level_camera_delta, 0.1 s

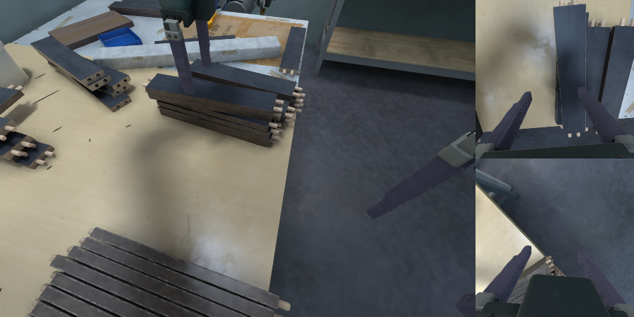R 166 194 32, 0 100 0, 50 0 -87, 80. L -77 230 355, 0 100 1, 26 -1 97, 80. Camera 399, 0 83 56, 100 0 0

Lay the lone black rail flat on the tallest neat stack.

R500500500500500500500 L495490483499500500500
